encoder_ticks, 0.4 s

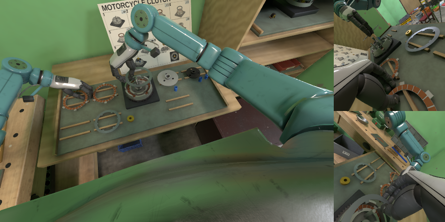R joints 66 10 -54 74 79 -78 -41, 500 31 137, 0 4 -100, -3 100 4, 8, tips 14 35 124, 24 59 125, 6 58 125. L joints 61 30 -46 44 96 -83 -91, 551 249 28, 0 -10 -99, 0 99 -10, 17, tips 16 -31 124, 24 -63 125, 6 -63 125. Torso joints 354. Base. Camera 114 -18 530, 44 -14 -89, -29 -96 0
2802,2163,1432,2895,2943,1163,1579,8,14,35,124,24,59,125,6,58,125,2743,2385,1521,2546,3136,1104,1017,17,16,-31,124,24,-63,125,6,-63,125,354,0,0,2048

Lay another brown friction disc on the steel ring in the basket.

2780,2120,1416,2804,2920,1210,1515,0,17,59,115,22,49,121,5,46,119,2743,2384,1521,2543,3136,1105,1015,17,15,-31,124,24,-63,125,6,-63,125,353,0,0,2048
